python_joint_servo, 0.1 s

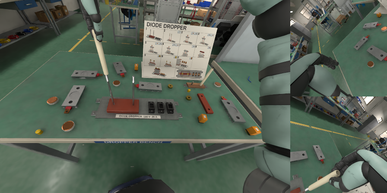R joints 137 52 -70 99 122 -104 99, 514 -1 305, 5 4 -100, 97 25 6, 5, tips 13 29 104, 20 50 105, 5 44 105. L joints 120 107 -57 102 143 -111 55, 467 373 323, 0 0 -100, -98 20 0, 81, tips 13 10 103, 18 -89 104, 3 -90 105. Torso joints 118. Base. Camera 236 -26 394, 60 -26 -76, -29 -95 9
right.servo_j([2.391, 0.912, -1.220, 1.722, 2.136, -1.822, 1.734])
right.gripper.move(0.005)
right.move_thumb(0.013, 0.029, 0.104)
right.move_index(0.020, 0.050, 0.105)
right.move_middle(0.005, 0.044, 0.105)
left.servo_j([2.093, 1.864, -1.003, 1.787, 2.501, -1.941, 0.959])
left.gripper.move(0.081)
left.move_thumb(0.013, 0.010, 0.103)
left.move_index(0.018, -0.089, 0.104)
left.move_middle(0.003, -0.090, 0.105)
torso.move(0.118)
base.move(0.000, 0.000, 0.000)

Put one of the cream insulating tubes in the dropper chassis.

right.servo_j([2.383, 0.912, -1.223, 1.733, 2.127, -1.815, 1.738])
right.gripper.move(0.000)
right.move_thumb(0.014, 0.034, 0.103)
right.move_index(0.019, 0.045, 0.104)
right.move_middle(0.005, 0.044, 0.104)
